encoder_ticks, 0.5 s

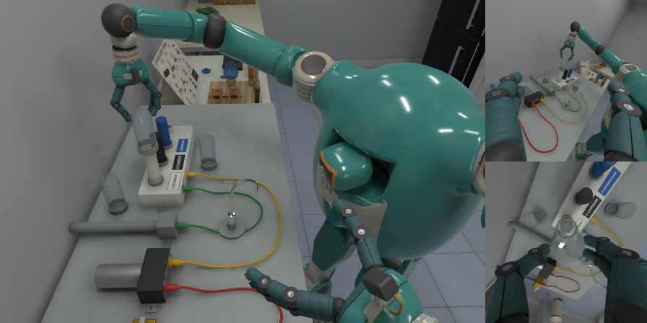R joints 77 92 -45 89 100 -107 -162, 436 -469 1104, 1 0 -100, -100 -1 -1, 49, tips 0 -33 145, 12 34 146, -12 33 146. L joints 47 43 10 104 -58 79 -113, 437 149 1204, 2 -100 -7, -97 -3 25, 126, tips 0 75 145, 12 -74 147, -12 -74 147. Torso joints 472. Base. Camera 647 328 1554, -44 -65 -63, -82 57 -2
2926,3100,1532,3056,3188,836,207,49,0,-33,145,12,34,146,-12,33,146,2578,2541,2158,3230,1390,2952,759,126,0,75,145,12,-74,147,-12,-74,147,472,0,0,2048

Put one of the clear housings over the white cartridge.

2853,3107,1521,3093,3180,916,208,34,0,-20,143,12,23,144,-12,23,144,2578,2541,2158,3230,1390,2952,759,126,0,75,145,12,-74,147,-12,-74,147,472,0,0,2048
